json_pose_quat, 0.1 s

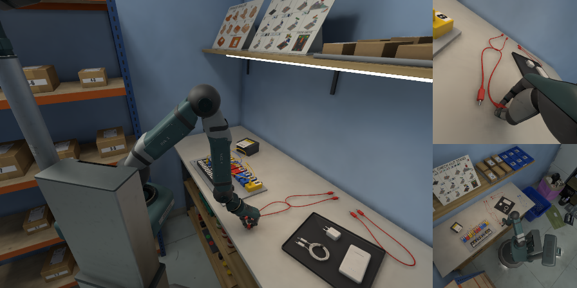R 234 -380 16, 7 4 -100, 27 -96 -2, 1, tips 17 36 124, 16 58 125, 7 45 63. Base. Camera -438 -438 742, 86 25 -45, 26 -96 -3
{"arm": {"position": [0.234, -0.380, 0.016], "rotation": [0.013, -0.990, -0.136, -0.039], "gripper": 0.001, "thumb": [0.017, 0.036, 0.124], "index": [0.016, 0.058, 0.125], "middle": [0.007, 0.045, 0.063]}, "base": [0.000, 0.000, 0.000]}

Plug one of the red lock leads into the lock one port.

{"arm": {"position": [0.233, -0.378, 0.016], "rotation": [0.008, -0.982, -0.190, -0.003], "gripper": 0.000, "thumb": [0.017, 0.051, 0.119], "index": [0.019, 0.043, 0.120]}}
